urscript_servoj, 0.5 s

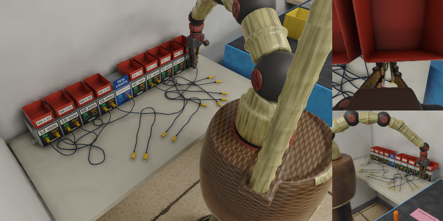R joints 46 63 21 47 0 49 -32, 570 -552 53, 0 0 -100, -23 -97 0, 11. Torso joints 422. Base. Camera -44 602 883, 43 -60 -68, -82 -57 -2
servoj([0.7978, 1.1059, 0.3599, 0.8223, 0.0004, 0.8465, -0.5645])
rq_move(234)
set_torso([0.422])
set_base([0.000, 0.000, 0.0000])

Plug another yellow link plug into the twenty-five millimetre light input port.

servoj([0.7934, 1.1163, 0.3520, 0.8114, 0.0005, 0.8562, -0.5860])
rq_move(255)
set_base([0.000, 0.000, 0.0001])
